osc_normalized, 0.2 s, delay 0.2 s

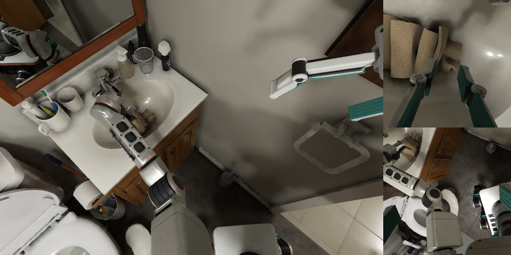R 405 83 1396, 23 24 -94, -13 -95 -28, 144. L 730 492 817, 44 -17 -88, 63 -64 44, 36. Camera 239 298 1669, 44 -7 -90, -6 -100 4

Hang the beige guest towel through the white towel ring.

[0.000, 0.000, 0.000, 0.000, 0.000, 0.000, -1.00, 0.006, -0.017, -0.072, 0.002, -0.008, 0.013, 0.50]
